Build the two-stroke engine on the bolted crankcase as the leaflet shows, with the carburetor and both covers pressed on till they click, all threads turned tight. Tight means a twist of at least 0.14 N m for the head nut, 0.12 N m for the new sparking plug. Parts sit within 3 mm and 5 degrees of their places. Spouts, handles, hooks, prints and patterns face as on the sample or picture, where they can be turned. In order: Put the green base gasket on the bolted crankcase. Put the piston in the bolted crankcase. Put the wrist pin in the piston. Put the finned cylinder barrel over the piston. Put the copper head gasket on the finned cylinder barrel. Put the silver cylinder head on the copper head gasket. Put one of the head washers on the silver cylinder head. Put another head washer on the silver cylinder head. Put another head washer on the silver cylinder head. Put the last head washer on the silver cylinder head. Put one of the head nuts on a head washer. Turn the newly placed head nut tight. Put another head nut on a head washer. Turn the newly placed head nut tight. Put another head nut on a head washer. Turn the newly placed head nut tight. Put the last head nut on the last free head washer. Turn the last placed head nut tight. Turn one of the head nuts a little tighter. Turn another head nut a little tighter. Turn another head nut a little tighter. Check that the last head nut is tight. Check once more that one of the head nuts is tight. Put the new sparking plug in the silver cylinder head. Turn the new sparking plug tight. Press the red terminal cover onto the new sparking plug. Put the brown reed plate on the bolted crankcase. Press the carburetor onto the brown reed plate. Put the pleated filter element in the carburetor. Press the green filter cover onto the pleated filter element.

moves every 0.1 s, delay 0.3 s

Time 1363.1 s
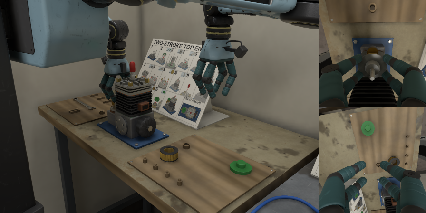C520 R536554431499600500416500446026t519480630i519521631m481521631r481479631e556496357 L463576489499600501577501564037t519526630i519473631m481473631r481526631e396492509

Li501532486m501531487r501469487
Li501532486m501531487r501469487
L499500500t499470487i501546473m501545474r501455474
Lt499465482i501551465m501551465r501450466
L499501500i501551464m501551465r501449465
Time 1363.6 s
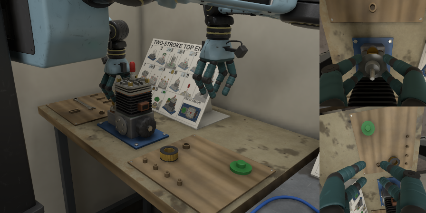C520 R536554431499600500416500446026t519480630i519521631m481521631r481479631e556496357 L464576489499600501577501564036t519526630i519473631m481474631r481526631e396492509

L499502500t499465482i501551464m501551464r501450465
L499504500i501552464m501551464r501450465
L499505500
L499506500
L499508500
Li501551464m501551464r501450465
L498509500
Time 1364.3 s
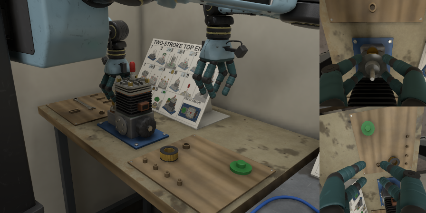C520 R536553431499600500416500446026t519480630i519521631m481521631r481479631e556496357 L464576489499600500577501564035t519525630i519473631m481474630r481525630e396492509

hold
hold
L498507500
L498505500
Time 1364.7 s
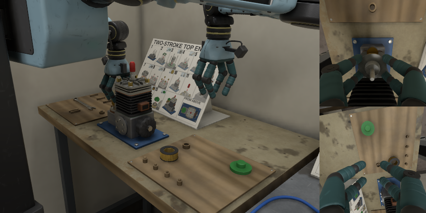C520 R536554431499600500416500446026t519480630i519521631m481521631r481479631e556496357 L464576489499600501577501564035t519525630i519473630m481474630r481525630e396493509

L499502500
L499500499
L498499499
L498497499
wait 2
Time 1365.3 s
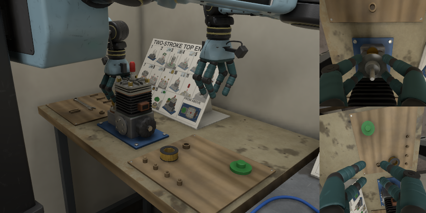C520 R536554431499600500416500446026t519480630i519521631m481521631r481479631e556496357 L464576489499600500577501564035t519525630i519473630m481474630r481525630e396493509

hold
L499498499t499481493i500531487m500530487r500470487
Lt500499500i500499500m500499500r500499500
Lt500502500i500498500m500498500r500502500
Lt500503500i500496500m500496500r500504500
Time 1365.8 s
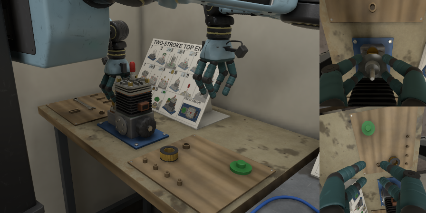C520 R536554431499600500416500446026t519480630i519521631m481521631r481479631e556496357 L464576489499600500577501564036t519525630i519473630m481474630r481525630e396492509

Lt500505500i500496500m500495500r500506500
Lt499506501i500495500m500495500r500506500
Li500497500
L499500500t499502500m500499500r500502500
hold
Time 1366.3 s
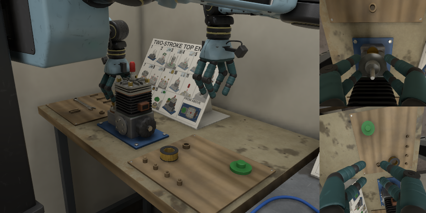C520 R536553431499600500416500446026t519480630i519521631m481521631r481479631e556496357 L463576489499600501577501564044t520530630i519469631m481469631r481530631e396492509

Lt500499500
hold
Lt500500501
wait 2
R495503499500496500500t500487500i500512500m500513500r500487500 L499497500
R491508498500492500500t500484500i500515500m500515500r500485500 L499494500
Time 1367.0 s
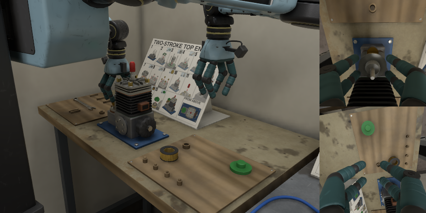C520 R536554431499600500416500446026t519480630i519521631m481521631r481479631e556496357 L463576489499600501577501564051t519533631i519466631m481467631r481534631e396492509

R483517498500484500500t500487500r500487500 L499488499
R477525497500477500500i500507500 L499483499
R472530496500469500500 L499478499
R470532496500464500500 L499475500
R470532496500461500500 L498474500
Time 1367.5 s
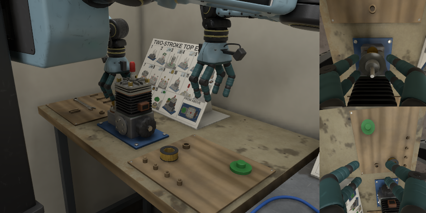C520 R534556431499600500421500439052t519466631i519533631m481533631r481467631e556497357 L463574489499600501577501564051t519534631i519466631m481467631r481534631e396492509

R470532496500460500500 L497473503
R469532496501460500500 L494476514
R469533496501461500500 L490480527
R469533496501465500500e496515516 L485484544
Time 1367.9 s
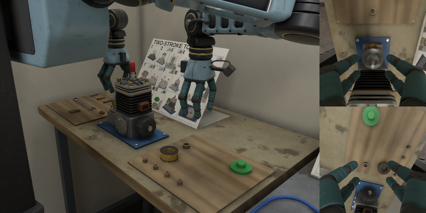C520 R524567430499600499451499413056t519464631i519536631m481536631r481464631e555502361 L463566489499600501577500564051t519534631i519466631m481467631r481534631e394488509

R470531496500469500500e496514517 L480488557
R475526496500477500500 L477490566499500500500
R481519497500484500500 L476491569500500499500
R489511498 L477491566
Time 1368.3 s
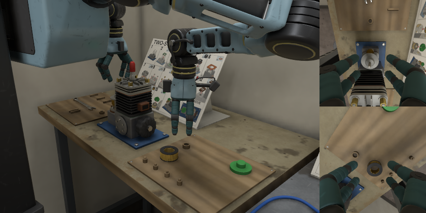C520 R514579428500600500495500400056t519464631i519536631m481536631r481464631e554508365 L461559497499600501577501564051t519534631i519466631m481467631r481534631e388485509

L479491559
L483493546
L488495532
L493497517
